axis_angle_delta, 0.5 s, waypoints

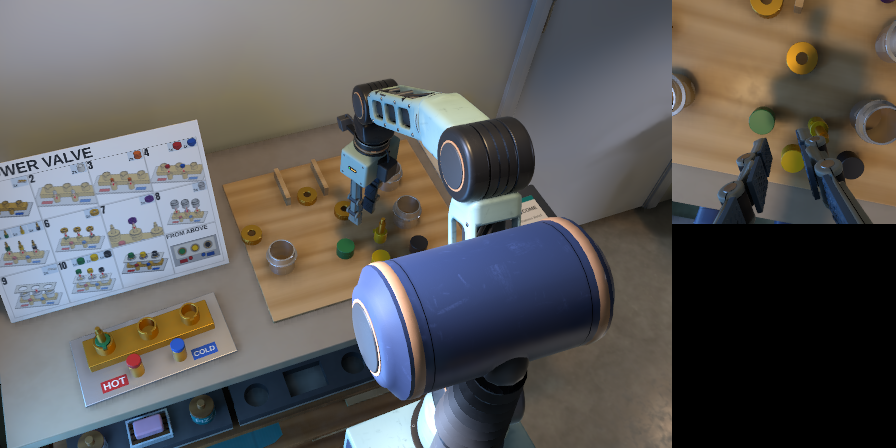R 489 -37 133, 0 0 -100, 44 -90 0, 29. Base. Camera -262 390 1193, 55 -27 -79, -39 -92 5

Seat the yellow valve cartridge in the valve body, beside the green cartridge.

position: 0.4 -4.8 -2.4; rotation: 0.01 -0.01 -1.00 13.2
base: 0.0 0.0 0.0
